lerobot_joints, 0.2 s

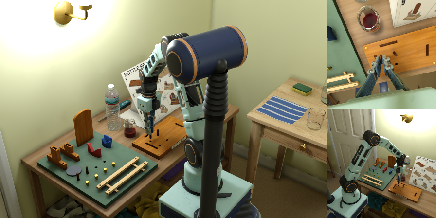R joints 25 31 -1 106 1 43 -27, 456 -214 865, 0 0 -100, 0 -100 0, 9. Torso joints 309. Base. Camera -569 975 1964, 53 -66 -53, -78 -62 0
{"j1.pos": 25.3, "j2.pos": 30.5, "j3.pos": -1.5, "j4.pos": 106.2, "j5.pos": 0.9, "j6.pos": 43.3, "j7.pos": -27.3, "grip.pos": 6, "t1.pos": 309.1, "forward.pos": 0.0, "left.pos": 0.0, "turn_left.pos": 0.0}

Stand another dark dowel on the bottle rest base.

{"j1.pos": 25.1, "j2.pos": 30.7, "j3.pos": -1.6, "j4.pos": 106.3, "j5.pos": 0.7, "j6.pos": 42.9, "j7.pos": -27.0, "grip.pos": 0, "t1.pos": 309.1, "forward.pos": -0.2, "left.pos": -0.2, "turn_left.pos": 0.0}
